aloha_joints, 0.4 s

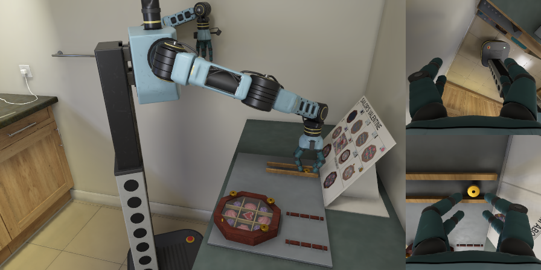R joints 71 29 -99 53 -96 70 -123, 559 -263 51, -5 -7 -100, 87 -49 0, 37, tips 19 -26 132, 19 27 131, -19 25 131, -19 -26 131. L joints 83 95 -60 130 -75 107 -53, 322 360 376, 0 0 -100, 0 -100 0, 106, tips 19 61 131, 19 -61 131, -19 -61 131, -19 61 131. Torso joints 839. Base. Camera -32 -1072 662, 20 87 -44, 97 -24 -4
[1.442, 1.655, -1.045, 2.263, -1.303, 1.870, -0.917, 0.95, 0.019, 0.061, 0.131, 0.019, -0.061, 0.131, -0.019, -0.061, 0.131, -0.019, 0.061, 0.131, 1.232, 0.506, -1.720, 0.931, -1.679, 1.217, -2.152, 0.33, 0.019, -0.026, 0.132, 0.019, 0.027, 0.131, -0.019, 0.025, 0.131, -0.019, -0.026, 0.131, 0.839, 0.000, 0.000, 0.000]

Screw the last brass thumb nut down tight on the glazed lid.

[1.442, 1.656, -1.045, 2.263, -1.303, 1.869, -0.917, 0.95, 0.019, 0.061, 0.131, 0.019, -0.061, 0.131, -0.019, -0.061, 0.131, -0.019, 0.061, 0.131, 1.195, 0.466, -1.725, 0.859, -1.688, 1.173, -2.172, 0.33, 0.019, -0.026, 0.132, 0.019, 0.027, 0.131, -0.019, 0.026, 0.131, -0.019, -0.026, 0.131, 0.839, 0.000, 0.000, 0.000]
